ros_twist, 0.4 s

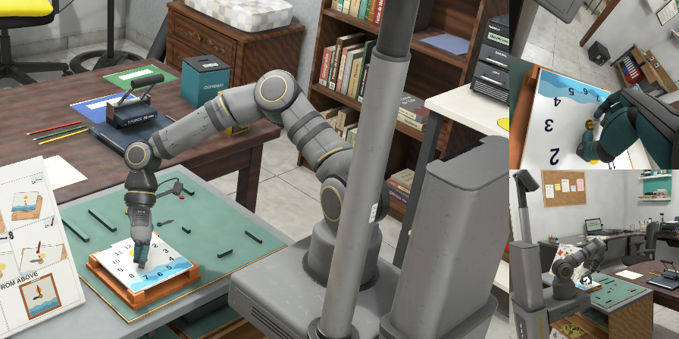R 393 224 41, 0 0 -100, -76 64 0, 14, tips 14 21 90, 14 58 91, 5 36 62. Base. Camera -593 960 974, 60 -63 -49, -68 -73 10

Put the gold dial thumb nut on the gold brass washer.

twist: {linear: {x: 0.016, y: -0.008, z: 0.059}, angular: {x: -0.02, y: 0.00, z: -0.08}}
gripper: {position: 0.015}
thumb: {thumb_x: 0.000, thumb_y: 0.000, thumb_z: 0.000}
index: {index_x: 0.000, index_y: 0.000, index_z: 0.000}
middle: {middle_x: 0.000, middle_y: 0.000, middle_z: 0.000}
cmd_vel: {linear: {x: 0.000, y: 0.000}, angular: {z: 0.000}}
